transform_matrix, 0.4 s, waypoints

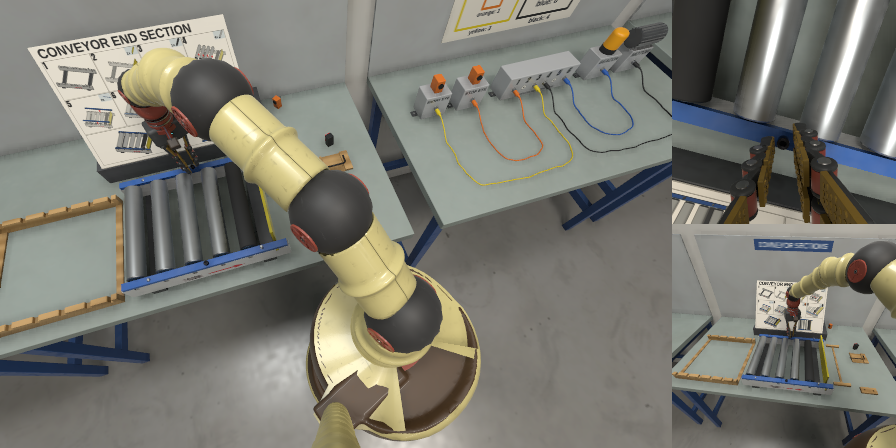R 775 130 112, 0 0 -100, 5 100 0, 19. Base. Camera 30 155 905, 34 -28 -90, -62 -78 1
matrix: -0.999 0.052 -0.003 0.775 0.052 0.999 -0.004 0.130 0.003 -0.004 -1.000 0.112; gripper: 0.019
base: 0.000 0.000 0.000

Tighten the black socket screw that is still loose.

matrix: -0.639 -0.770 0.000 0.775 -0.770 0.639 -0.006 0.130 0.004 -0.003 -1.000 0.112
